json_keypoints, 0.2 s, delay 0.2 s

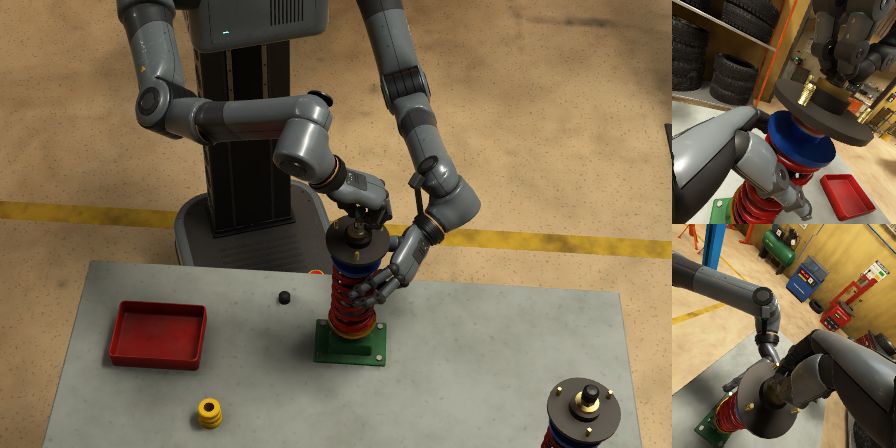R 654 46 369, 0 0 -100, 20 98 0, 0, tips 26 45 119, 25 58 122, 6 60 124, -14 43 57. L 662 44 233, -23 -85 -47, -96 27 -2, 96, tips 17 13 122, 29 -106 123, 6 -107 125, -13 -40 67. Base. Camera 1735 -349 1725, -61 20 -77, 28 96 3
{"right": {"points": [654.9, 45.7, 489.2, 652.4, 36.1, 369.2, 656.4, 55.7, 369.2], "thumb": [25.7, 45.4, 118.6], "index": [24.5, 57.6, 122.2], "middle": [5.6, 59.8, 123.7], "ring": [-13.6, 43.1, 56.7]}, "left": {"points": [689.5, 145.5, 289.7, 605.7, 59.4, 232.1, 717.3, 27.7, 233.9], "thumb": [16.8, 13.0, 121.8], "index": [29.1, -106.0, 123.5], "middle": [5.6, -106.9, 124.6], "ring": [-13.1, -39.7, 66.9]}, "base": [0.0, 0.0, 0.000]}

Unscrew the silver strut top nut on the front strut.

{"right": {"points": [658.8, 42.0, 487.0, 654.0, 21.1, 367.0, 662.9, 62.8, 366.9], "thumb": [19.6, 24.9, 121.8], "index": [25.5, 69.0, 123.3], "middle": [5.6, 73.3, 123.8], "ring": [-13.6, 41.1, 60.7]}, "left": {"points": [690.8, 144.1, 288.7, 606.8, 58.1, 231.1, 718.4, 26.4, 232.6], "thumb": [16.8, 12.7, 122.0], "ring": [-13.1, -40.6, 66.6]}, "base": [0.1, 0.0, -0.001]}
